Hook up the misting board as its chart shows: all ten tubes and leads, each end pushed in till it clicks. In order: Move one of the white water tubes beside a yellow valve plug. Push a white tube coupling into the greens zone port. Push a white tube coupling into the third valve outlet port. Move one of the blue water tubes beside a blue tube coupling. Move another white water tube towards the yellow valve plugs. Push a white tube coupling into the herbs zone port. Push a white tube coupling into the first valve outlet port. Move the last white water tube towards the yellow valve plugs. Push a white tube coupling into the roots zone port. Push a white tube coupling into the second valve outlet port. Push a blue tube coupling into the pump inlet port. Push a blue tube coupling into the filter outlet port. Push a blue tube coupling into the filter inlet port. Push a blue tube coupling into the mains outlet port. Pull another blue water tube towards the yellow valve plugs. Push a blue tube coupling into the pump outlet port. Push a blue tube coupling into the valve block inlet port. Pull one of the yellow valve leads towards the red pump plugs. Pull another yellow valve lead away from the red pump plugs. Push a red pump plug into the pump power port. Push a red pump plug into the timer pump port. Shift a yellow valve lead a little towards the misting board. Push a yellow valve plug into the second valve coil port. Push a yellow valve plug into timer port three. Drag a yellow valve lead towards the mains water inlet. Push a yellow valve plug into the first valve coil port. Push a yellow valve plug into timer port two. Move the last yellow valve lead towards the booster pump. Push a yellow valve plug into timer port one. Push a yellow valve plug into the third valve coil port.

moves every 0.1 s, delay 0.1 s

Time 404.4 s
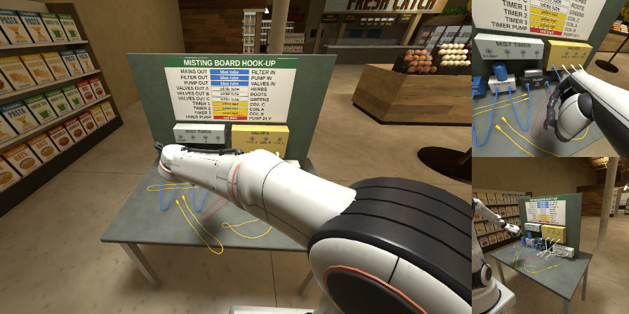C535 R466616384470592525564499577000t524558652i529573654m509562594r486559584l469557576e536532267

R520455504t502510495i501490494r500501496
R513469503t502505497i502495497m500501496r500501496l500501497
Rt501500499i500499499m500501496r500501497l500501497
R501499500t500496501i496505502m500501496r499501497l500501497
Rt500496502m500501500r499501499l500501500
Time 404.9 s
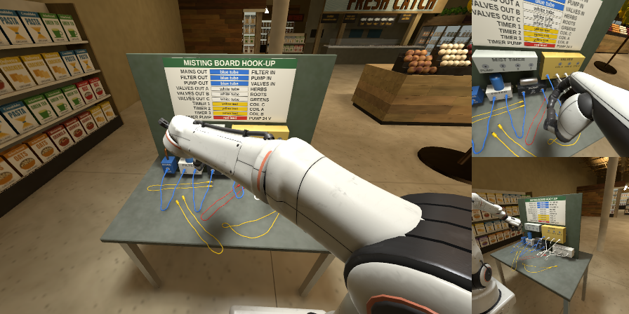C535 R472603385471592525564499577000t523556652i529574655m509563587r486561578l469559571e540531264

Rm500500504r500499503l501499503
R502495492500501500500t501506498i501494497m500499507r500498506l501498505
R503487482500502500500t500499501i499501501m499498517r501496515l501496513
R505476468500505500500t500500502
R507468457500508500500i499502502
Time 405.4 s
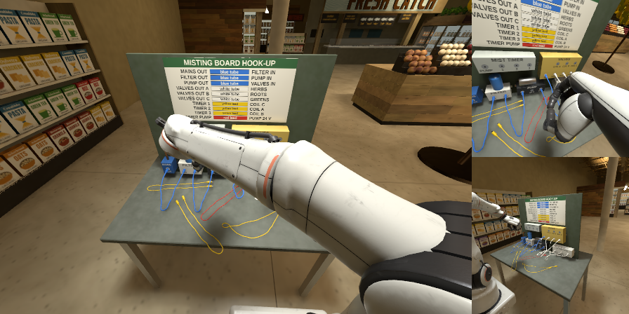C535 R473598378472592526567499574000t524555654i528577656m509561604r487557592l469555583e544531259

R509464452500510500500t500502501i499500501r499500502
R511464454499512500500t501501498i500499498m500500499r499500500l501500500
R516474475498516500500t502511493i501490493m500500496r499501497l501501497
R521488501498520500500t503519489i503483488m501499495r500500496l501501496
R520505528498519500500t503519490i503483489m501500495r500500496l501501496
